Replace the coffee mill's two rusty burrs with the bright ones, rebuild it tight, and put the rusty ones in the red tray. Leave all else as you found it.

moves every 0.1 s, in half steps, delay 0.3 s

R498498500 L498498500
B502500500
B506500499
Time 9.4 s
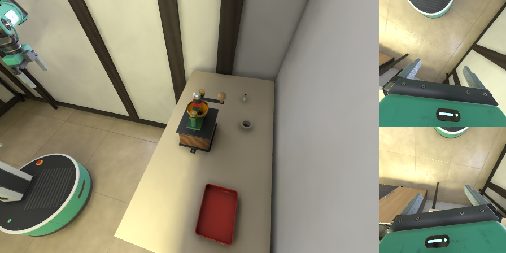C553 R347604300500600500495500600110e294560224 L320611411501600500494500600110e271568489

B512501498
B518501498
B524502497
B530502496
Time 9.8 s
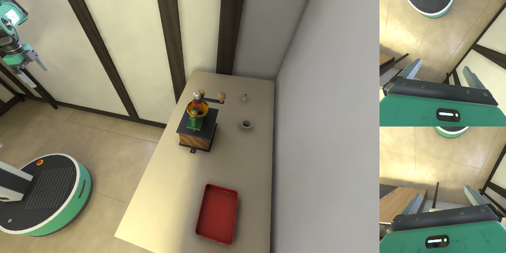C553 R349604300500600500495500600110e296560224 L322611411501600500494500600110e274568489

B535502495
B540502495
B544503495
B549503494
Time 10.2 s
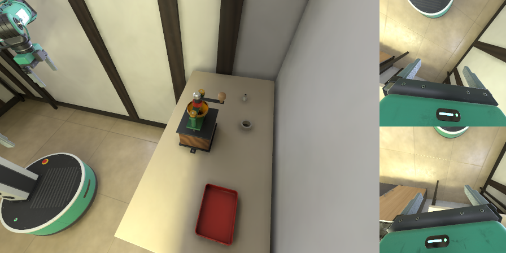C553 R361604300500600500496500600110e308560225 L335611411501600500496500600110e288568489

B552503493
B555503493
B558503493
B560503492
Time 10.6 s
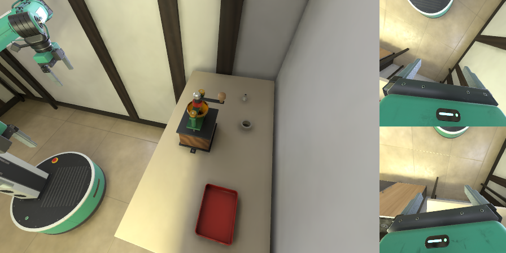C553 R380604300500600500498500600110e326560225 L357611411501600500497500600110e311568490

B561504492
B562504492
B563504492
B562503492
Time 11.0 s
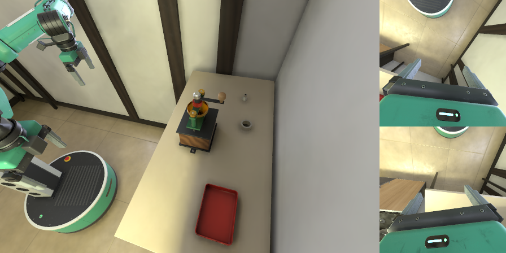C553 R401604298500600500500500600110e342560225 L380611410501600500499500600110e332568490

B561503492
B559503492
B557504492
B554504493
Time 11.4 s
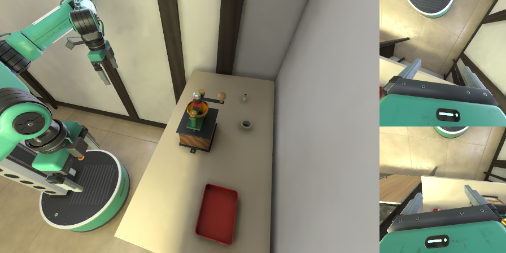C553 R427604297500600500502500600110e366560225 L409611409501600500502500600110e362568490

B551503494
B547502494
B543502494
B538502495
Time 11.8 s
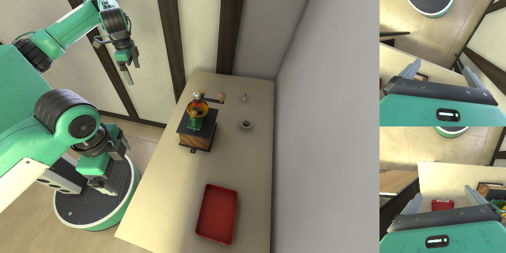C553 R452604294500600500505500600110e392560224 L437611407500600500504500600110e395568489

B532502496
B526502497
B521502497
B516501498
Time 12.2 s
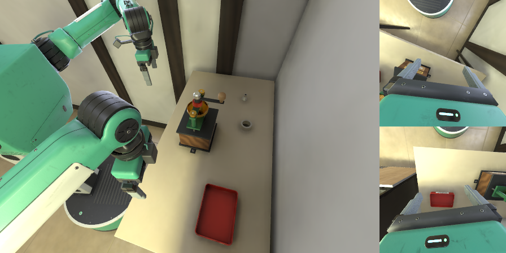C553 R467604292499600500506500600110e404560223 L453611405500600500506500600110e410568488

B510500499
hold
hold
hold
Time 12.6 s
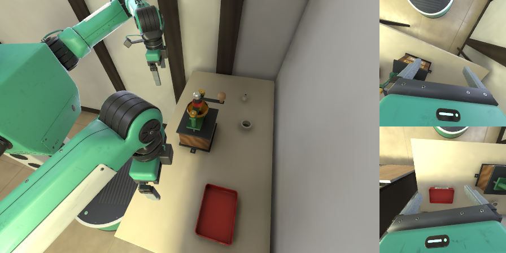C553 R474604292500600500507500600110e412560222 L461611404501600500506500600110e421568488

hold
hold
hold
hold
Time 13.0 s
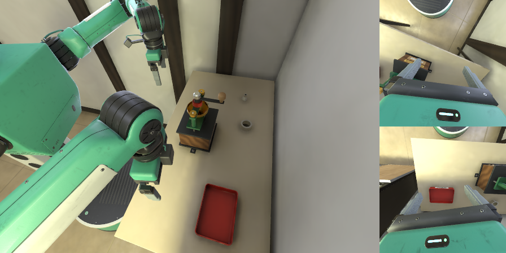C553 R474604291500600500507500600110e413560222 L461611404501600500506500600110e422568488

hold
L503496494500514500460
L510492488500532500460
L518486479500560500460
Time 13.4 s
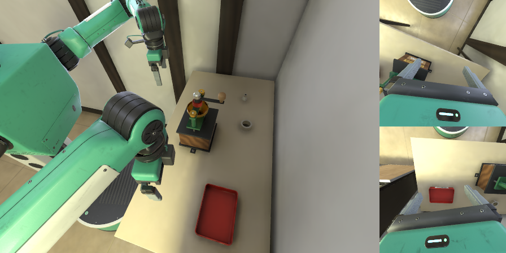C553 R475604291500600500507500600110e413560222 L461611404501600500506500600110e422568488

L525482470500584500460
L530478465498600500475e535498461
L533476461498606500500e536496457
L535476461498610500500e536498455
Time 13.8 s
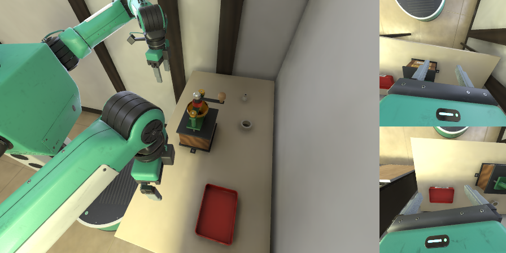C553 R475604291500600500507500600110e413560222 L465609401500600500538500592058e425569485

L535478463500610500500e536502453
L535476463500610498500e534502453
L533476461498608498500e532502453
L533478463498608500500e528494452
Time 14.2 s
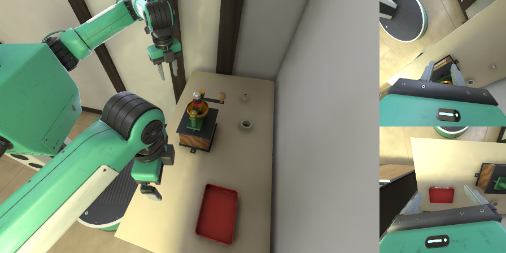C553 R475604291500600500507500600110e413560222 L473604392499600500596501529043e434568474

L533478463500608500500e522478453
L533476463500610498500e520478453
L533474463498608498500e523490451
L535476463498608500500e519480450
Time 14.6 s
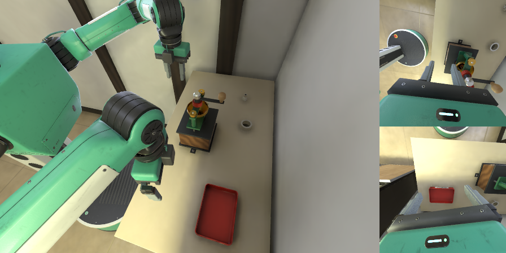C553 R475604291500600500507500600110e413560222 L480600385499600500592501460043e439568467

L535478463498610500500e517476448
L533476463498610498500e519490446
L533478463498608498500e522500443
L532478465498604498500e520500445
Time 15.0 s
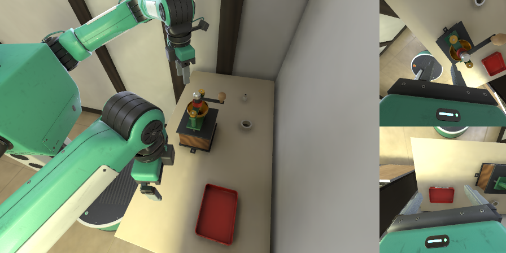C553 R475604291500600500507500600110e413560222 L489594376499600500525500403043e444561454

L530480469498598500500e517500446
L522488475500578500500e514504456
R498498502 L518500481500558498500e509506469
L510524490498534498500e508516487
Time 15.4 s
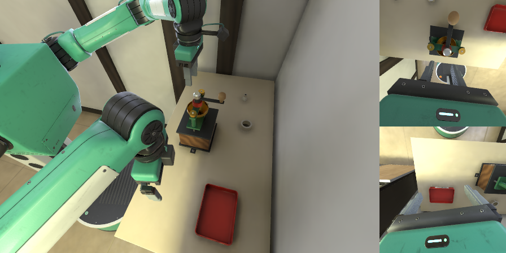C553 R475604291500600500507500600110e413560222 L495590369500600500458500409043e446561445

L502542498498514500500e506526503
L497544504500504500500
L498530502
L498512500
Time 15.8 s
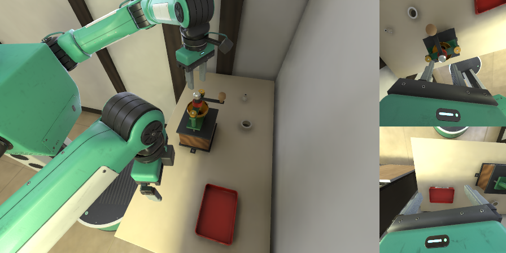C553 R475604291500600500507500600110e413560222 L499594365500600500428500431043e449564440

L496502501
hold
L498498502
hold
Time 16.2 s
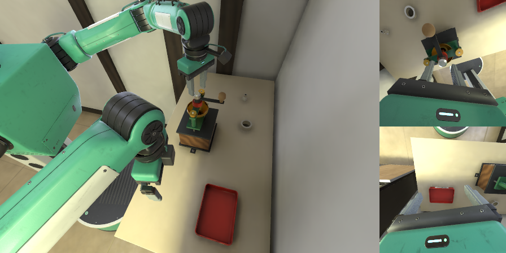C553 R475604291500600500507500600110e413560222 L499598365500600500428500431043e449566440

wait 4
L495496503
hold
hold
hold
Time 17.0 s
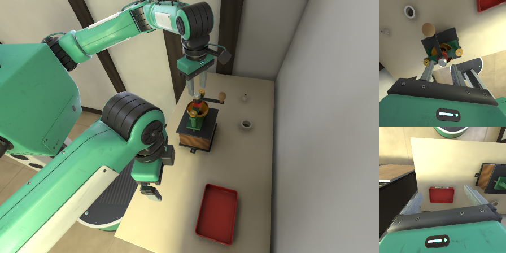C553 R475604291500600500507500600110e413560222 L499598365500600500428500431043e449566440

L498508502
L497516504
L497526506
L497528504
L498522502
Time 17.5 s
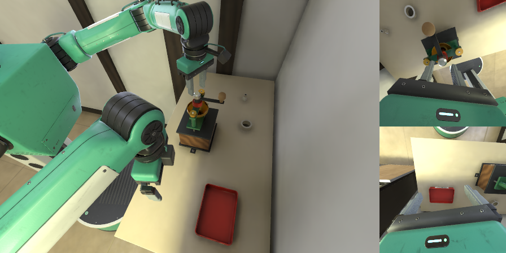C553 R475604291500600500507500600110e413560222 L498599365500600500428500431043e449566441

L498510502
L498504502
L498502502500500500460
L498502502500500500460
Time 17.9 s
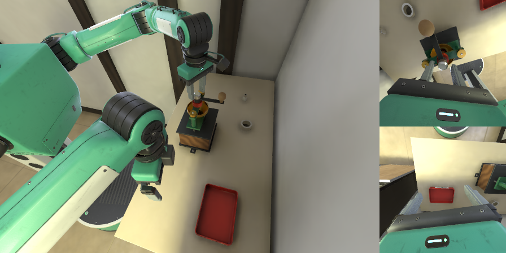C553 R475604291500600500507500600110e413560222 L498605365500600500428500431043e449569442

L498502502500500500465
hold
hold
hold
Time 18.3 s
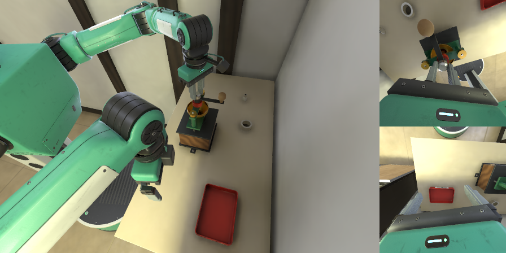C553 R475604291500600500507500600110e413560222 L498605365500600500428500431024e450570442

hold
L498500502500450500500e501496496
L498500502500402500500
L498500502500380500500e498492500
L498500502500376500500
L497500504502378500500e498490498
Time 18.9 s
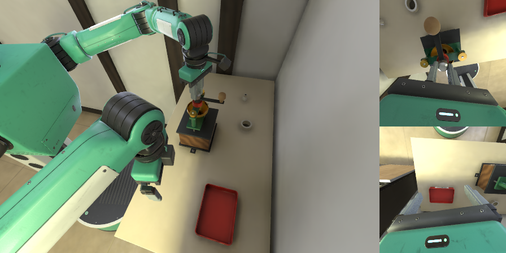C553 R475604291500600500507500600110e413560222 L498605365500600500446500416024e449569442

L497500504502380500500
L497500504502380500500e498490498
L497500504502378500500
L497500506502378500500e499488496
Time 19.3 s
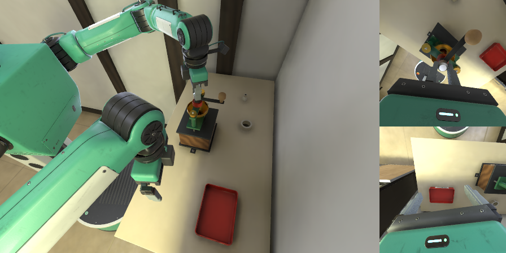C553 R475604291500600500507500600110e413560222 L498605365500600499542499409024e449567443

L497500506502380502500
L497500506502380502500e499486492
L497500506502380502500
L495500505502380502500
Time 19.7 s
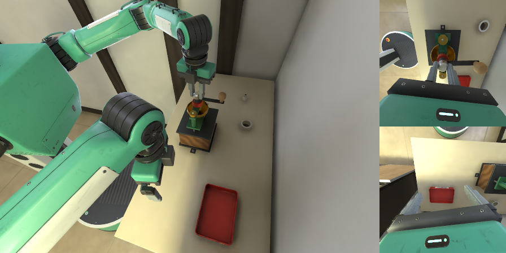C553 R475604291500600500507500600110e413560222 L499605365501600499594499465024e448565443

L495500507502378502500e499486492
L495500507501378504500e497482493
L495500505501380504500e497486493
L493500505502380502500
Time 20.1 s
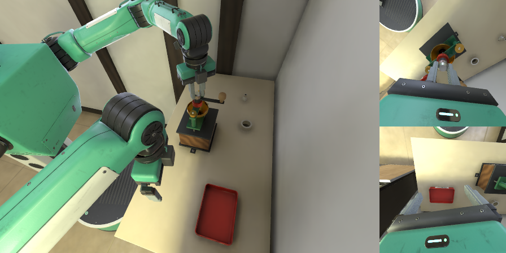C553 R475604291500600500507500600110e413560222 L499605365501600499580499560024e447561443

L493500505502378502500e497486493
L493500505500378502500
L493500505502380500500e495484493
L493500505502380502500
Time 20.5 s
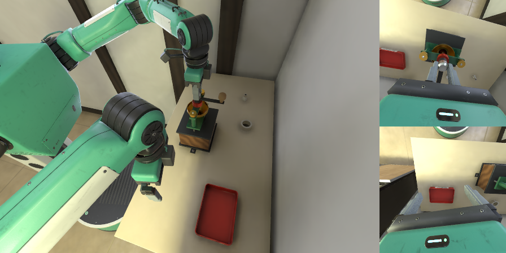C553 R475604291500600500507500600110e413560222 L499605365501600500515500599024e446558442

L493500503502380502500e495482491
L493500503502380502500
L493500503502378500500e496480489
L495500503502380502500
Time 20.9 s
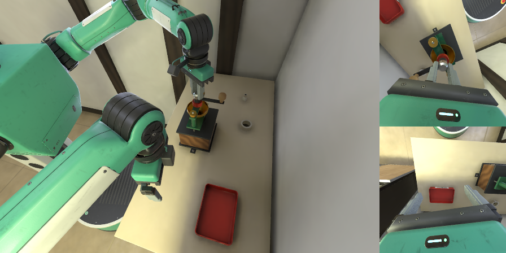C553 R475604291500600500507500600110e413560222 L499605365500600499432501573024e445554442

L495500503502396502511e496482487
L495500503502478502500
L496498501500568500500
L498500502500612500500e510526500
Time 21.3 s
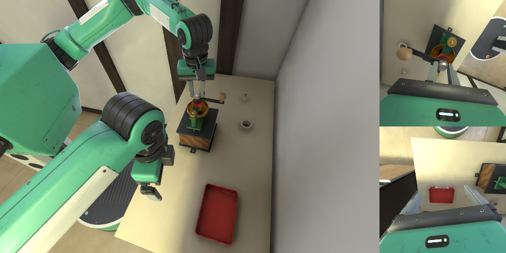C553 R475604291500600500507500600110e413560222 L499605366500600500401500487035e443548441

L500498502500622500500
L498498500498622500500e510524500
L498498500498620500500
L496498501500622500500e509522497
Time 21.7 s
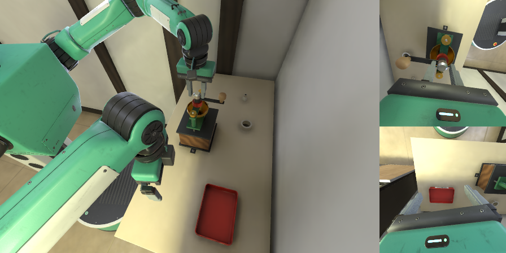C553 R475604291500600500507500600110e413560222 L499605366500600500414500551035e444552441

L497500504500620500500
L498498502498622500500e509520497
L498498502500622500500
L498498502500622500500e507518495
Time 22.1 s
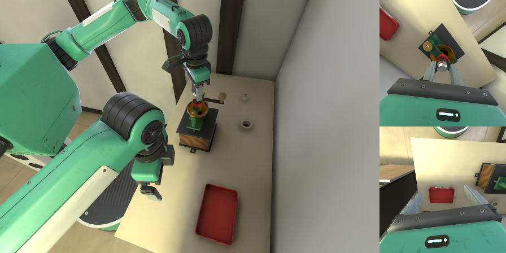C553 R475604291500600500507500600110e413560222 L498605365500600500485500599035e446557442

L498500502500622500500
L498498502498620500500e507518497
L498498500498622500500
L498498502500620500500e507516493
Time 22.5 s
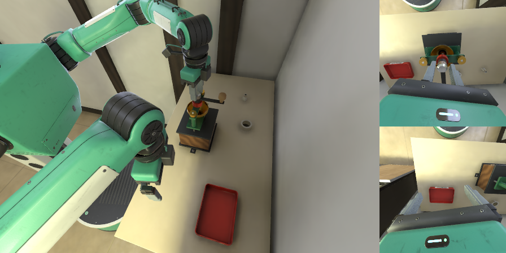C553 R475604291500600500507500600110e413560222 L498605366500600500568500573035e447560443

L496500501500620500500
L498498500498620500500e505512495
L498498502498622500500
L498498502500622500500
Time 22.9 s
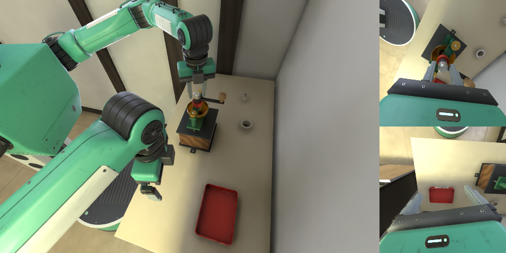C553 R475604291500600500507500600110e413560222 L498605366500600500600500493035e448564443

L498500502500622500500e505516495
L498498500498620500500
L498498502498622500500e503508496
L498498502498622500500
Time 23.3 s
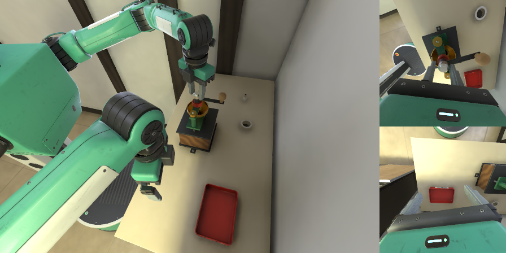C553 R475604291500600500507500600110e413560222 L498605366500600500565500424035e449566443

L498498502498622500500
L498498502498620500500e503510496
L498498502498604500464
L498498502500522498500
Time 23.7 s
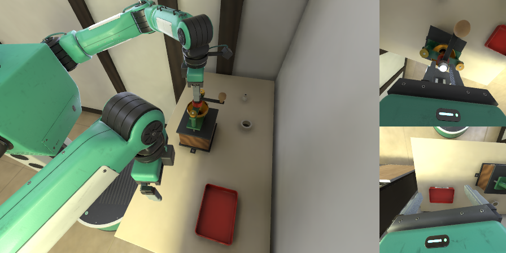C553 R475604291500600500507500600110e413560222 L498605365499600500481500402035e449568442

L498498502500432500500e501494496
L498498502500388500500
L498498502502380500500
L497498504502378500500e498490498
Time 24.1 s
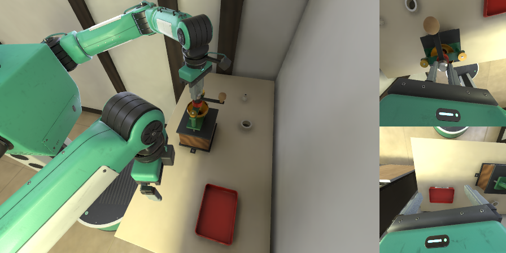C553 R475604291500600500507500600110e413560222 L498605365500600500444500417024e449570442

L497498504502378500500
L497498504504378501500
L497498506504378501500e499488494
L497498506504378501500
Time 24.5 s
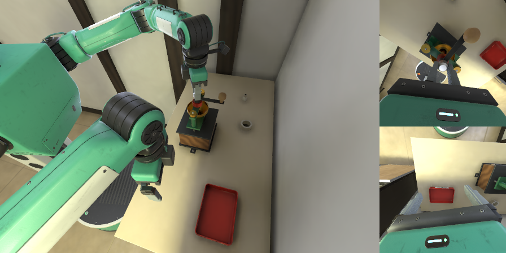C553 R475604291500600500507500600110e413560222 L498605365500600499539499408024e449567443

L497498506504378501500e497486495
L497498506502380502500
L497498506502380502500e497486495
L495498505502378502500
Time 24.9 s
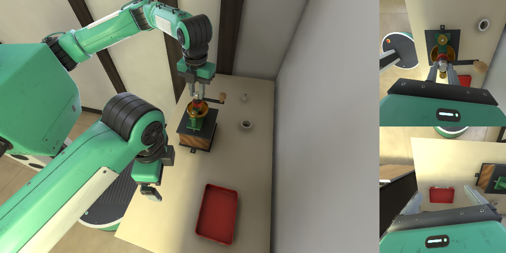C553 R475604291500600500507500600110e413560222 L499605365501600499597499474024e448564443

L495498507502378502500e499486492
L495498507502378502500e497486495
L495498505502378502500e497486493
L493498505502378502500
